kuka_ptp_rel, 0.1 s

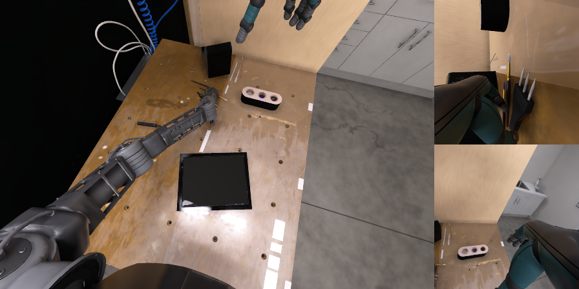R joints 127 8 -95 78 -90 102 -74, 538 24 559, 5 12 -99, 78 -63 -4, 96, tips 15 -12 123, 21 106 124, 4 106 125, -13 107 122. L joints 42 15 -53 52 -18 -45 16, 730 250 22, 35 68 -64, -89 46 0, 23, tips 15 -20 124, 15 -73 125, 6 -43 74, -10 -40 66. Torso joints 480. Camera 213 17 758, 35 11 -93, 30 -95 0

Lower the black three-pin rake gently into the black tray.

L: PTP_REL {A1 0.01, A2 -0.45, A3 -0.04, A4 -1.22, A5 -0.68, A6 0.73, A7 0.69}
